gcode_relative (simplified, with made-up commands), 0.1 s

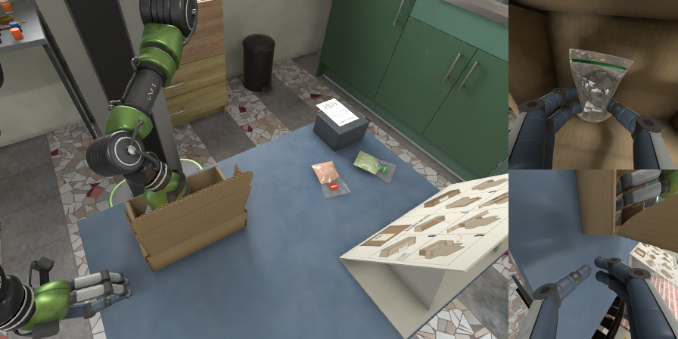R 586 -190 75, 4 78 -62, 0 62 79, 4, tips 0 -11 145, 12 10 146, -12 10 146. L 494 -51 39, 23 -11 -97, 5 99 -11, 25, tips 0 19 145, 12 -27 146, -12 -18 146. Base. Camera 852 -83 640, -53 36 -77, 53 85 3

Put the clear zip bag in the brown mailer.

T1 G91 G1 X0.0 Y0.0 Z0.0 A0.0 B0.0 C0.0 S4.5
T2 G91 G1 X0.5 Y-0.1 Z-1.5 A0.0 B0.0 C0.0 S24.6
